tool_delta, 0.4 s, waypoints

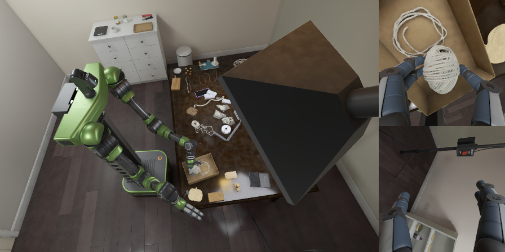R -62 1179 158, 76 41 -50, 39 -91 -17, 126, tips 0 -75 146, 12 74 147, -12 74 147. L -76 1389 508, 14 98 -15, -32 -10 -94, 60, tips 0 39 146, 12 -40 147, -12 -38 146. Camera 1443, -7 83 55, 100 8 0

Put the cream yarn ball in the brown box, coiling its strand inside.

R500500500i500500500m500500500 L500505507500499500485t500496500i500504500m500501500
